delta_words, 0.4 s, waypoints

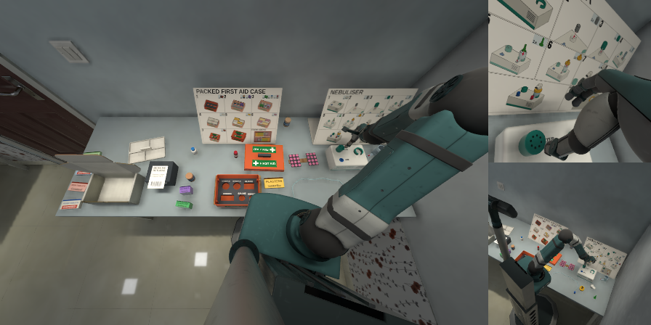R 522 680 421, 1 100 3, 65 -3 76, 71, tips 15 4 124, 24 89 126, 6 89 126. Base. Camera 822, 0 92 40, 100 0 0

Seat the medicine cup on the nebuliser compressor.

R right 59 up 2 tipnear 1 cw 23 tipleft 16 close 1t500501500i500500500m500500500 B500500500
